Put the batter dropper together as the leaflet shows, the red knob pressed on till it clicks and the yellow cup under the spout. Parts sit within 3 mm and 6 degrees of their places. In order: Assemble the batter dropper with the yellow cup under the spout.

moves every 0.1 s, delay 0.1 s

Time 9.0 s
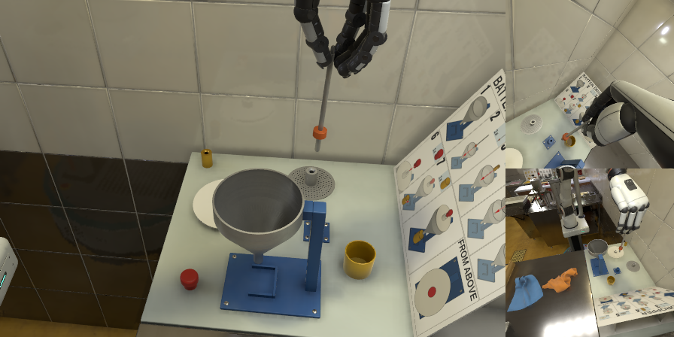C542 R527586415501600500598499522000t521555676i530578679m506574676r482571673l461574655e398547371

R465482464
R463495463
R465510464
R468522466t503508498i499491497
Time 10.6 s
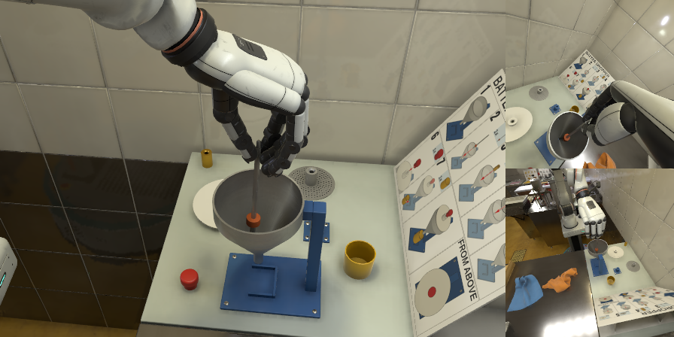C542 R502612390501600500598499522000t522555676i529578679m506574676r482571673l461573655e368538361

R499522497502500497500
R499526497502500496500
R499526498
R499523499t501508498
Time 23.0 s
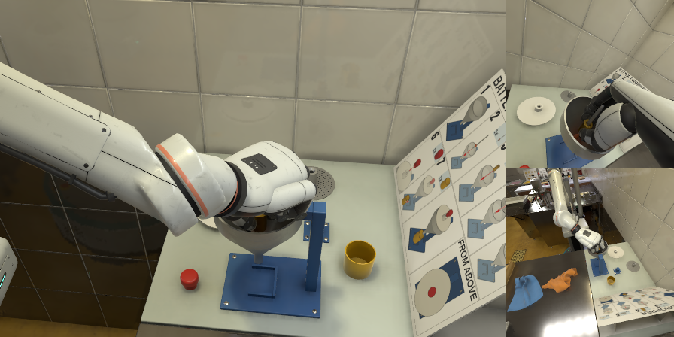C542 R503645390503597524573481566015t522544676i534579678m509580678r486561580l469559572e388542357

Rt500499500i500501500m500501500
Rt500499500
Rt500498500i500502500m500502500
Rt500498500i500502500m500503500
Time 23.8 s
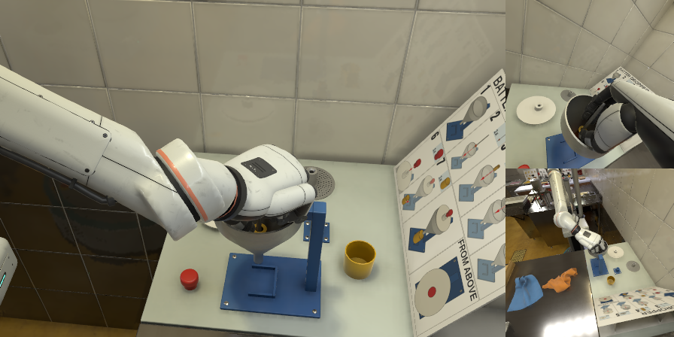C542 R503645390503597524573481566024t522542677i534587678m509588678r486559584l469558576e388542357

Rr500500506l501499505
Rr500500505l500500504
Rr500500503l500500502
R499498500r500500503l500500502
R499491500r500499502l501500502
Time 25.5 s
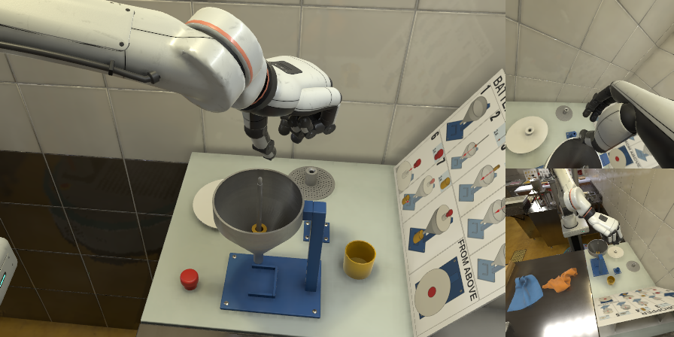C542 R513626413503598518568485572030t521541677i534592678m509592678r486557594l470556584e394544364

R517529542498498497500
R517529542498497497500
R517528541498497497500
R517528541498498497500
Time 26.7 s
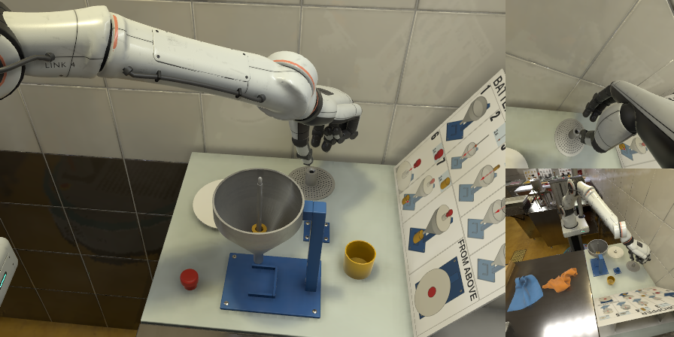C542 R532670454506599508560490579030t521541677i534592678m509592678r486557594l470556584e423569384

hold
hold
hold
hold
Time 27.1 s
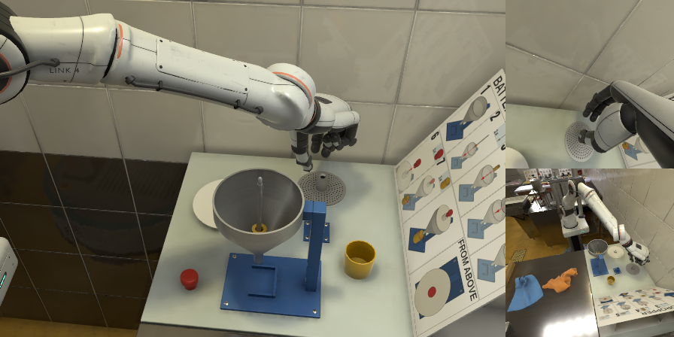C542 R532671454506599509560489579030t521541677i534592678m509592678r486557594l470556584e423569384

hold
R499496499500502500500
R500493499500506500500
R501490498500511500500
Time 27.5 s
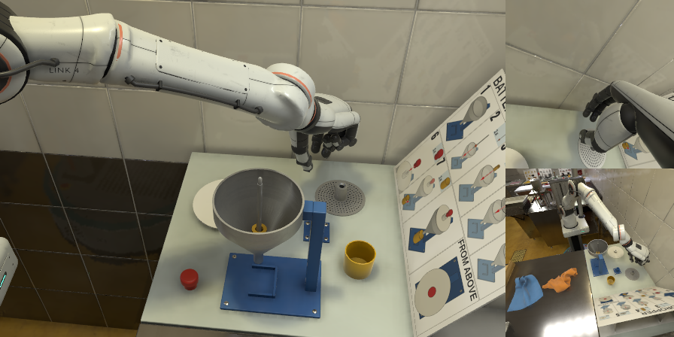C542 R532671454506599509562489577030t521541677i534592678m509592678r486557594l470556584e422568384

R501489497500515500500
R503489495499517500500
R506491493499518500500
R509495491499517499500
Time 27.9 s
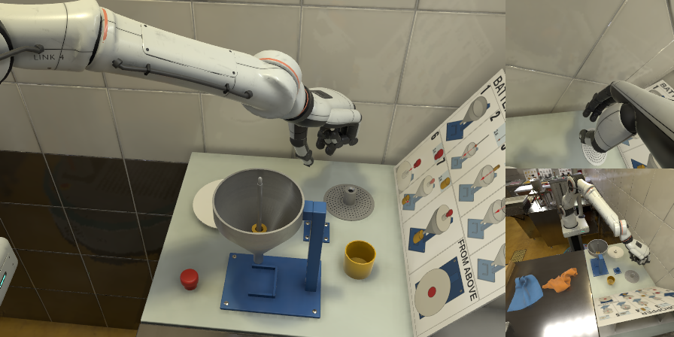C542 R534666452508599507581490558030t521541677i534592678m509592678r486557594l470556584e418564385

R510497491499516499500
R511498490499517499500
R512500489499517499500
R512502489499517499500
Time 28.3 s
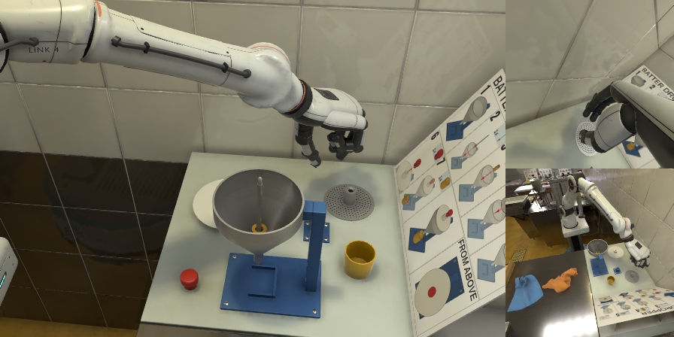C542 R539666448509599505593490536030t521541677i534592678m509592678r486557594l470556584e418565387

R511503490499518500500
R508506492499518499500
R506509494499517499500
R503509497499514499500
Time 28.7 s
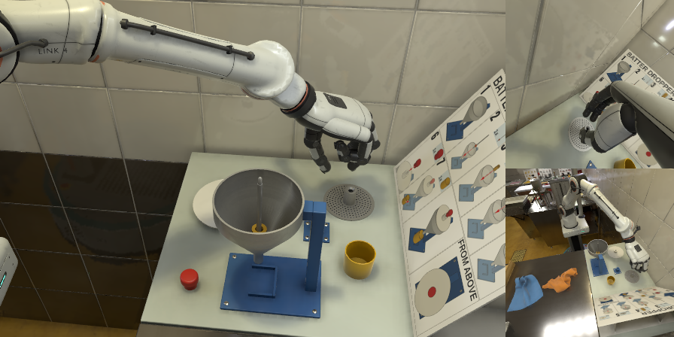C542 R543669445510600503598490514030t521541677i534592678m509592678r486557594l470556584e419568390

R502507498499510499500
R500503499499506499500
R499501499
hold
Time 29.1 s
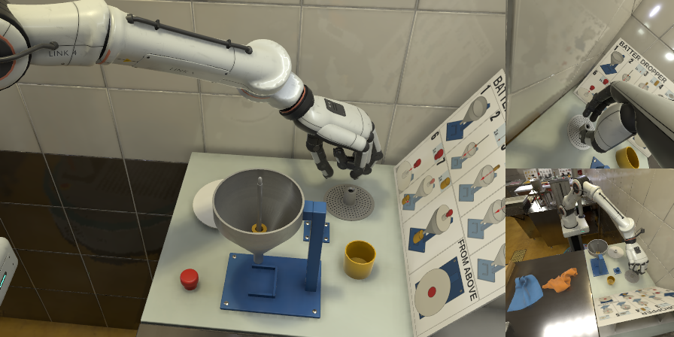C542 R544671444510599501599490501030t521541677i534592678m509592678r486557594l470556584e420570392

hold
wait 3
R499499498
hold
hold
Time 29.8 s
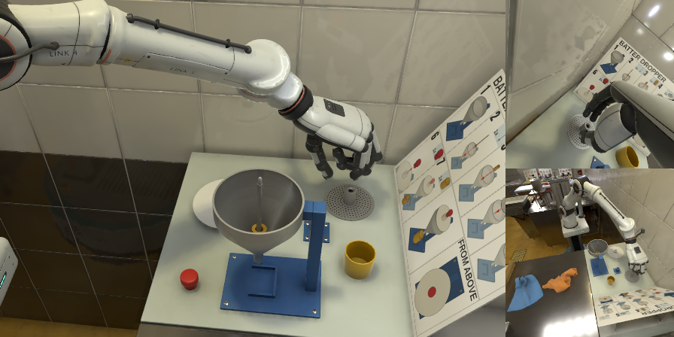C542 R544672444510599500599490501030t521541677i534592678m509592678r486557594l470556584e420570392

R500498498
R504498495500503500500
R509499491500505500500
R512500489500506500500
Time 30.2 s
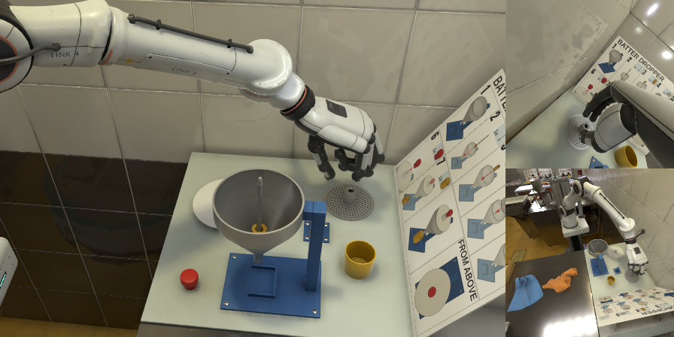C542 R547672441510600500599490496030t521541677i534592678m509592678r486557594l470556584e421571392

R511499489500505499500
R506498493500503499500
hold
hold
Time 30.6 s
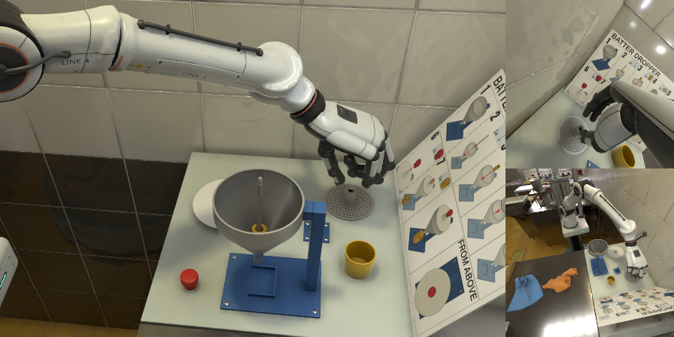C542 R549672439510599500599490492030t521541677i534592678m509592678r486557594l470556584e423573392

hold
R499504500
R499510500
R499517499
R499521499t500503500i500497500m500498500
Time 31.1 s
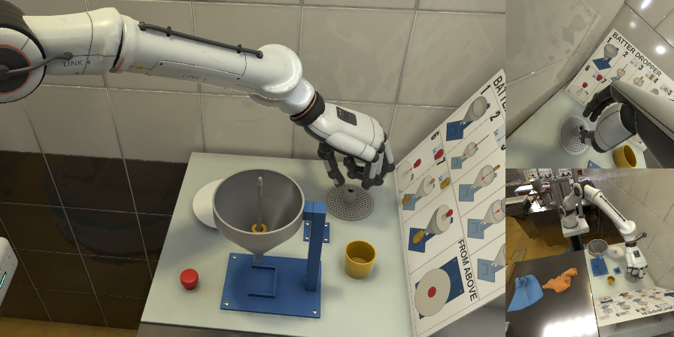C542 R549675439511599499599489493030t521541677i534592678m509592678r486557594l470556584e424575393

R499519499t500505500i500495500m500495500
R499511499500500500500t500505500i500495500
R499504499t500499500i500495500m500495500
Rt500498500i500495500m500495500
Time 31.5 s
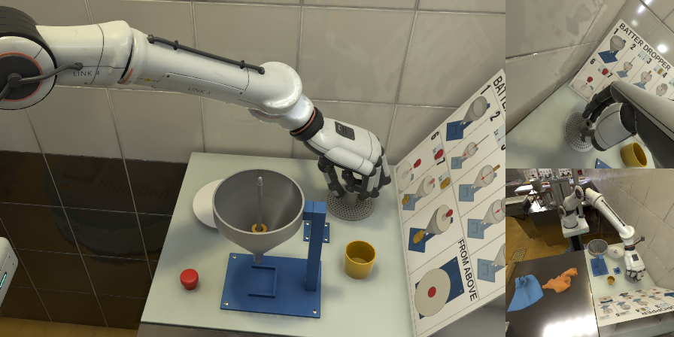C542 R549682439510599499599490493020t521545677i534586678m509587678r486557594l470556584e426577394

R499499499i500495500m500495500
Ri500494500m500495500
Ri500494500m500495500
Rt500502500i499499500m500499500
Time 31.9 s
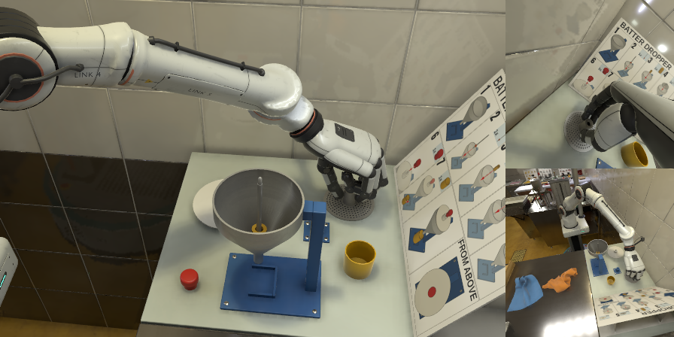C542 R549682439510599499599490493018t521543677i534581679m509582678r486557594l470556584e426577394

Rt501509498i499498499m500499499r500500499l500500499
Rt501515496i499496497m500497497r500500496l500500496
Rt502517495i499493497m499494497l501500496
Rt501515496r500500496l501501496
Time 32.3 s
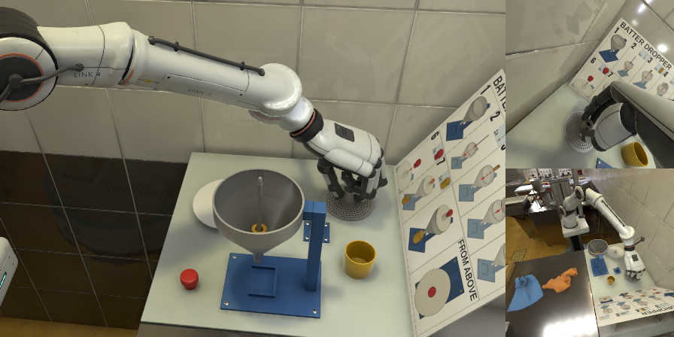C542 R549683439510599499599490493014t521546676i534581678m509582677r486557590l470556581e426577394

Ri498492498m499492497r500500496l501501496
Rr500500496
R499497499r500501496l500501497
Rr500501496l500501497
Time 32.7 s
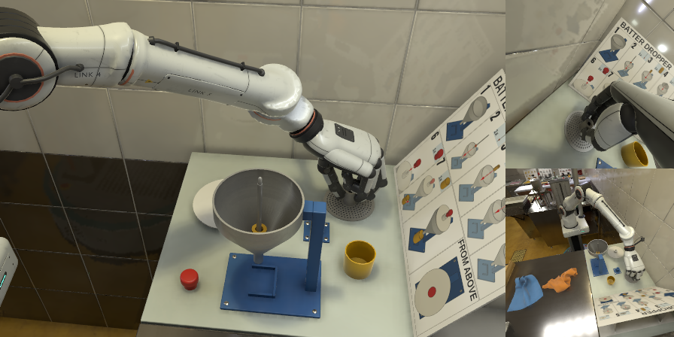C542 R549682439510599499599490493014t521546676i534580678m508581678r486557586l470557577e426577394

hold
Rm500493497r499501496l500501497
hold
hold
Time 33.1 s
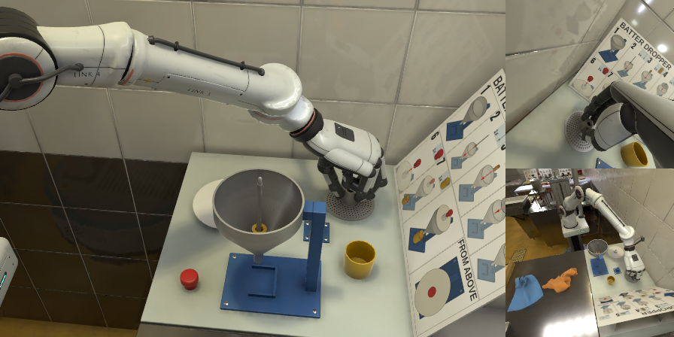C542 R549682439510599499599490493014t521546676i534580678m508581678r486558582l470558574e426577394

R499490499r500502499l500501499
R499479499
R499463499
R499451499r499502499
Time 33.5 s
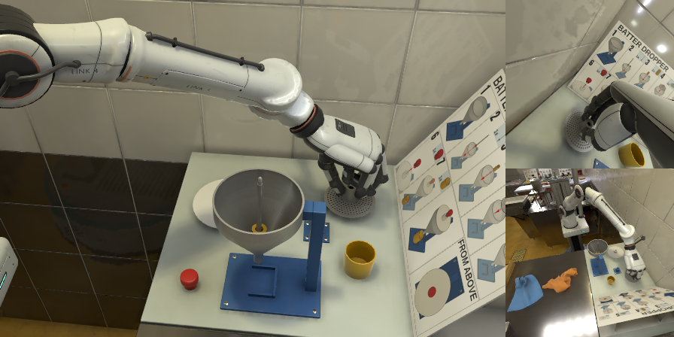C542 R549677439510599499599490492014t521546676i534580678m509581678r486560580l469559572e424574393

R498444499
R496443497
R493444493500502500500
R490446489500503500500
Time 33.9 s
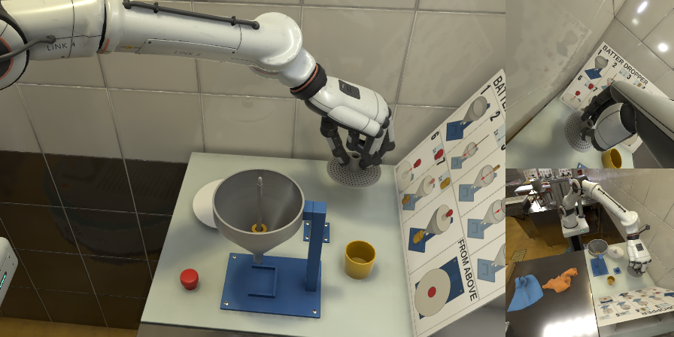C542 R549653439511599499599489492014t521546676i534580678m509581678r485561580l469559572e418566389

R484448484500504501500
R479452478500505501500
R474458472500506501500
R470464468499507501500
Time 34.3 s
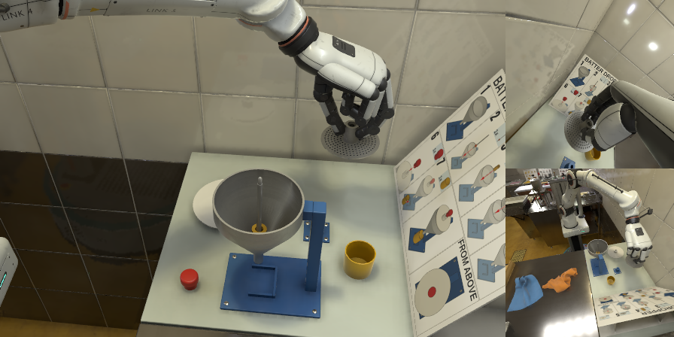C542 R540630430511599499598489484014t521546676i534580678m509581678r485561580l469559572e407555384

R467471464499509501500
R465477462499509501500
R464481460499510501500
R463482460499510501500
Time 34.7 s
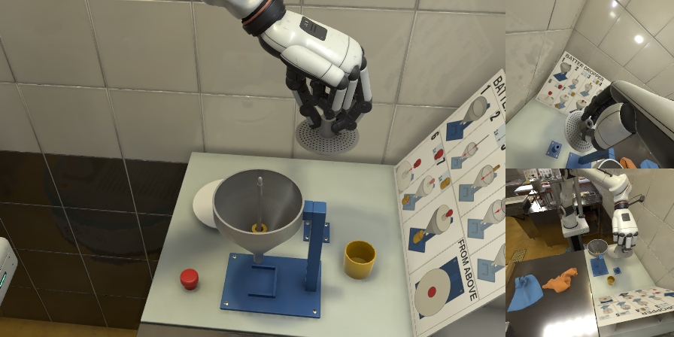C542 R525619414511599498595488471014t521546676i534580678m509581678r485561580l469559572e392545375

R463483460499510501500
R462484460499510502500
R463486461499509502500
R466489463499509502500
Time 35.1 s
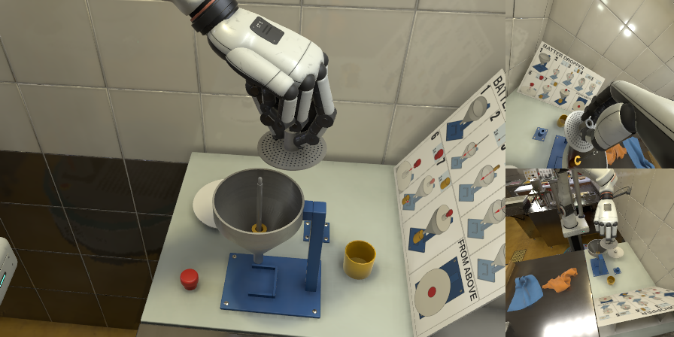C542 R511613400511599497591489460014t521546676i534580678m509581678r485561580l469559572e376539367

R477500474499508501500
R488510487499505501500
R496510495
hold
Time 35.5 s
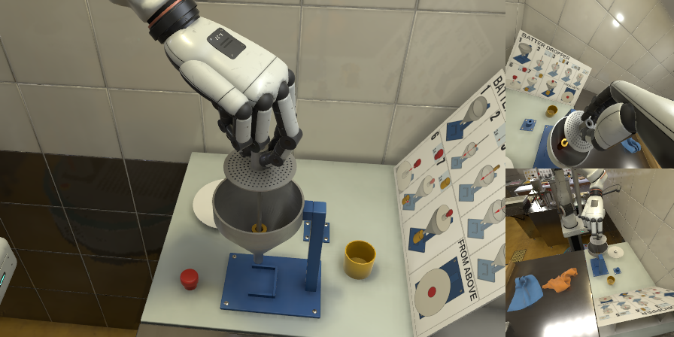C542 R502614391510599495587489452014t521546676i534580678m509581678r485561580l469559572e370538364

hold
hold
hold
hold
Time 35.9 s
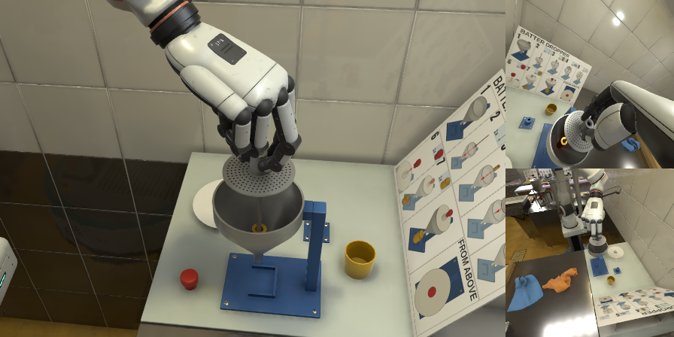C542 R502614391509599495587489452014t521546676i534580678m509581678r485561580l469559572e371538365

R499500499
R499501499
hold
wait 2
R500503500501500500500t500514496i498493497
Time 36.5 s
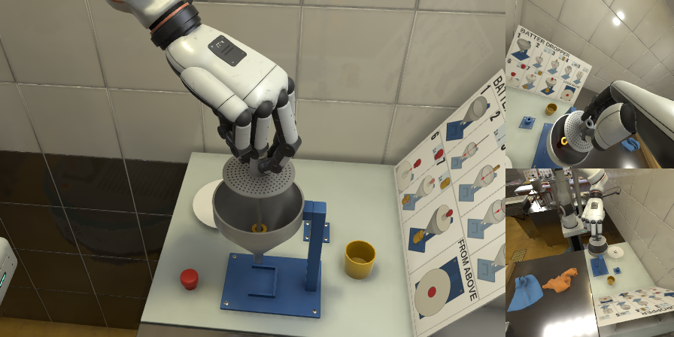C542 R502615391509599495587489452014t521546676i534580678m509581678r485561580l469559572e371538365

R500508500502500500500
R500512499
R499513499
R499517499
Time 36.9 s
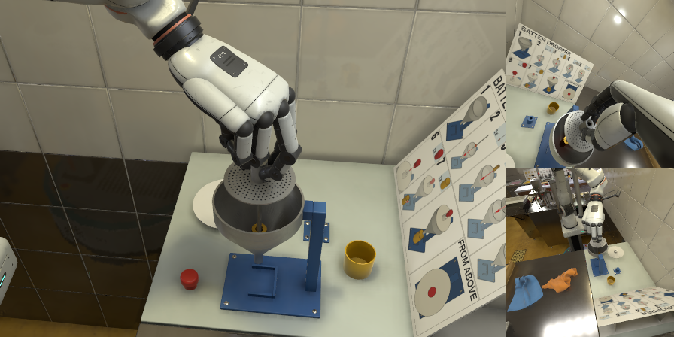C542 R503620391509600496587490451014t521546676i534580678m509581678r485561580l469559572e372538365

R499521499
R499526498
R498529498
R498529498
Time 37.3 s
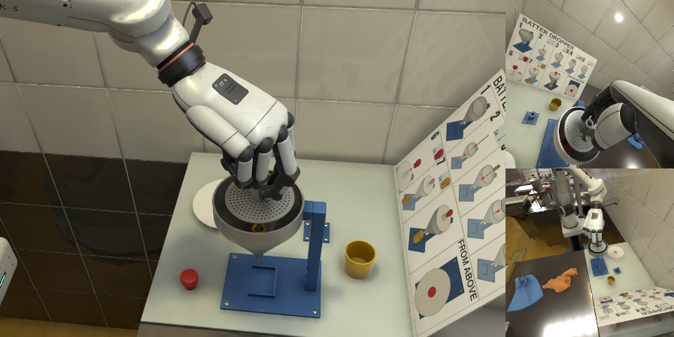C542 R502632391509600496587490451014t521546676i534580678m509581678r485561580l469559572e374539366

R498527499
R498521499
R499513499500500500500t500511497i499495498m500495498
Rt500504499i500498499m500498499
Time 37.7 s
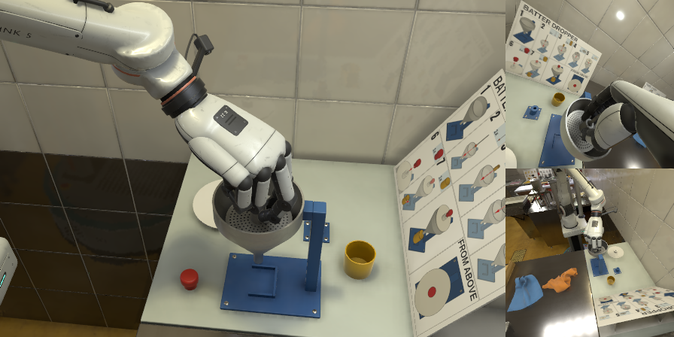C542 R502642391509600496587491451014t520546676i534580678m509582678r485561580l469559572e377539367

R499500499t500499500i500501500m500501500
Rt500499500i500501500m500501500
Rt500498500i500502500m500502500
Rt500498500i500502500m500502500
Rt500496500i500504500m500504500
Rt500498500
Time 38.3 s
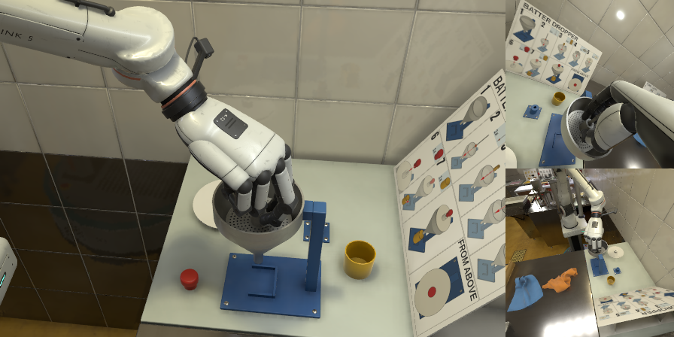C542 R502642391509600496587490451020t520543676i534583678m509585678r485561580l469559572e377539367

Rt501500500i500505500m500504500r500499502l500499502
Rt501502500i500504500r500499505l501496504
Rt501502500r501498505l500498506
Ri500502500r501498509l501497506
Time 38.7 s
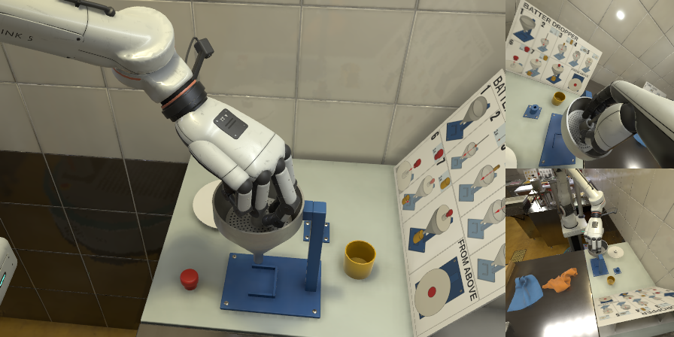C542 R502642391509600496587490451025t521542676i534589678m509589678r486559584l469556576e377539367

Rl501499507
Rr499501505l501499506
Rr499500503l501500503
R499498499l501500502
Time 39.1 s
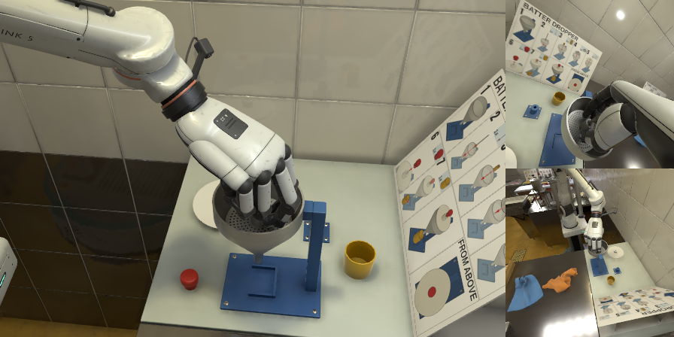C542 R502642391509600496587490451025t521543676i534590678m509589678r486559591l469555583e377539367

R499492499r500499502
R499482499
R499468499r500499501
R499457499t500497500i500503500m500504500
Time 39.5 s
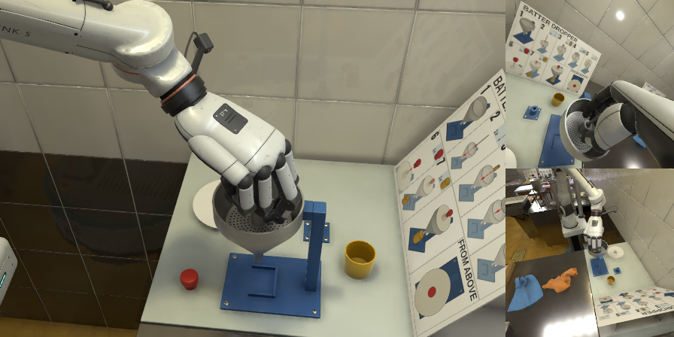C542 R502634391509600496587490451025t521543676i534590678m509589678r486557593l470555585e374539366

R498450501t500494500i500506500m500506500
R497453505
R493472520500500501500
R488496535
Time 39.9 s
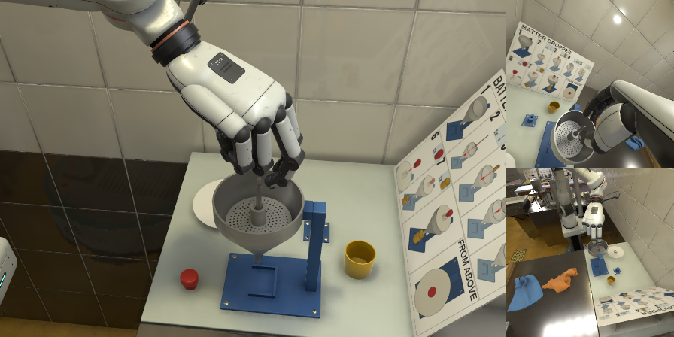C542 R501616395509600497587490451037t521537676i534595678m509595678r486557594l470555585e371538365

R486515542500500502500
R486525542
R487530541
R487531540501500502500
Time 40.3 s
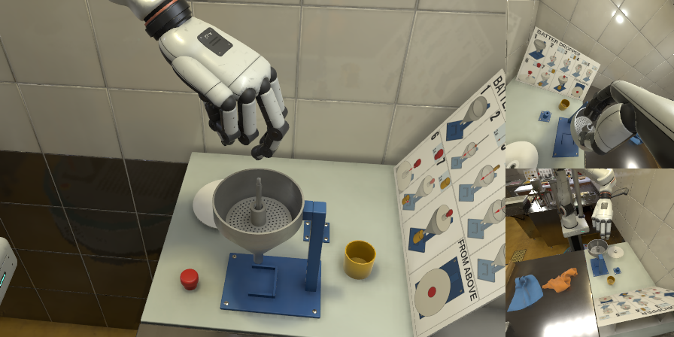C542 R496624411508600496587491451037t521537676i534596678m509595678r486557594l470555585e375539371

R487533537
R488535534
R490538530501499501500
R491542527
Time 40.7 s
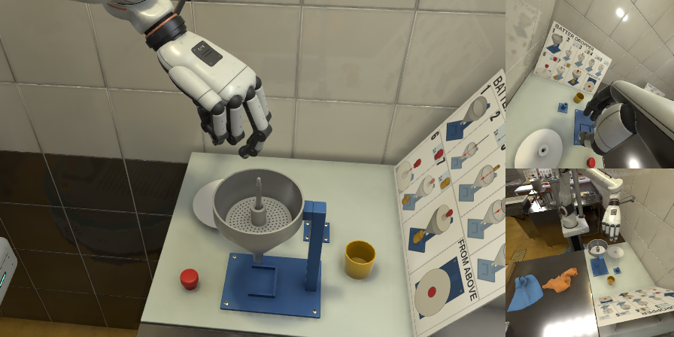C542 R490641429506600496587493451037t521537676i534596678m509595678r486557594l470555585e382542379

R493545522502500501500
R494547517
R496547511
R497545507
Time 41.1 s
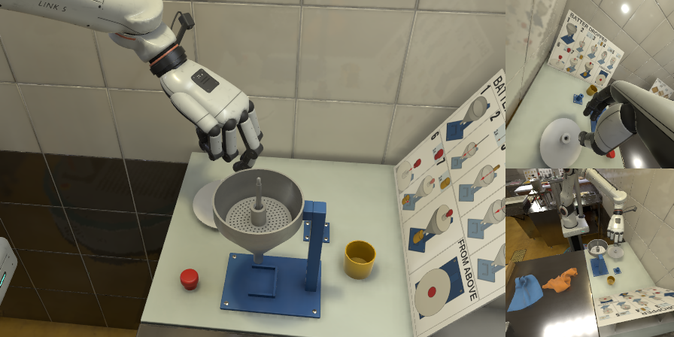C542 R488659437505600497587494451037t521537676i534596678m509595678r486557594l470555585e389547388

R498533502
R498521500
R499508499
hold
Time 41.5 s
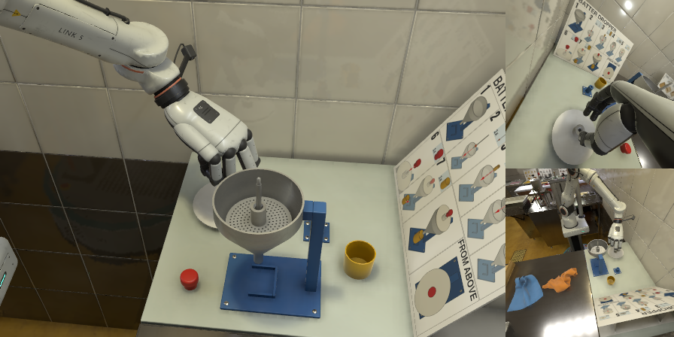C542 R488672438505600497587495451037t521537676i534596678m509595678r486557594l470555585e392550392

hold
hold
hold
R499504498
R498509498
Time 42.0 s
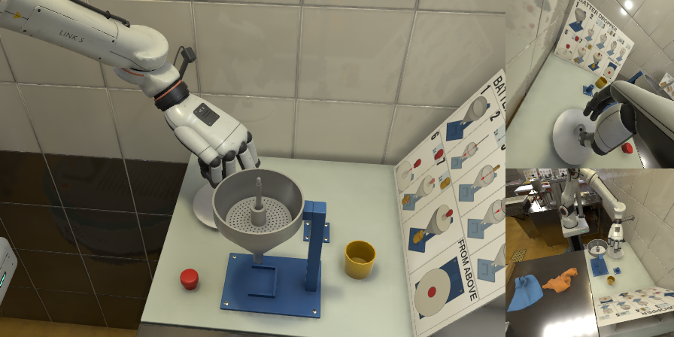C542 R488673438505600498587495451037t521537676i534596678m509595678r486557594l470555585e393550392

R498516498
R498520499t500503500i500498500m500497500
R499518499t500505500i500496500m500495500
R499511499m500495500
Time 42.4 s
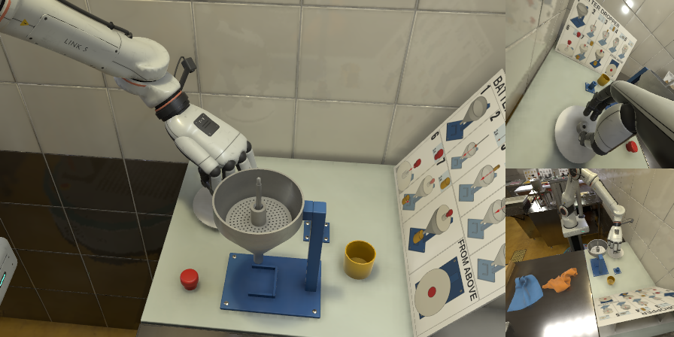C542 R487681438504600498587495451032t521540676i534594678m509593678r486557594l470555585e395553395

R499504499t500504500i500496500m500495500
Rt500503500i500496500m500495500
Rt500503500i500496500m500495500
Rt500499500i500496500m501500500
